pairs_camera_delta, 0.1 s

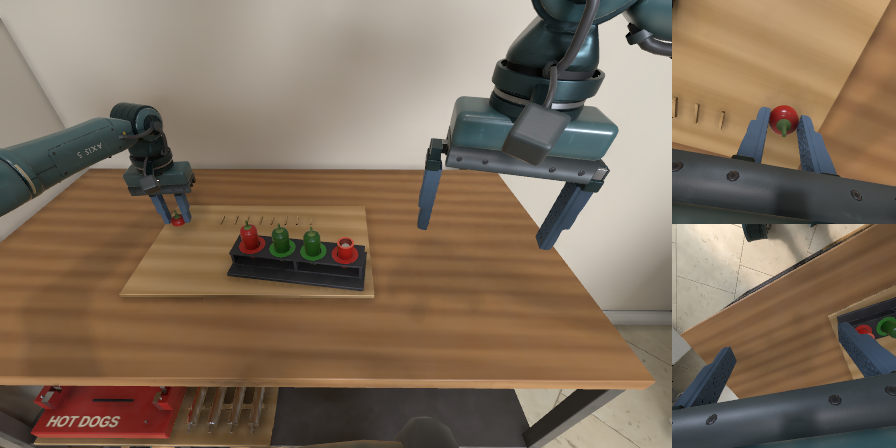R 154 1 321, 0 76 65, -97 -16 19, 110. L -344 -16 665, -1 77 64, -99 7 -9, 30. Base. Camera 481, 0 -76 -65

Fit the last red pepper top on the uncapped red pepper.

R: position x=+0 y=+0 z=+0 | L: position x=+27 y=-28 z=-33 grip=-1 | base forward=+0 left=+0 turn_left=+0.0
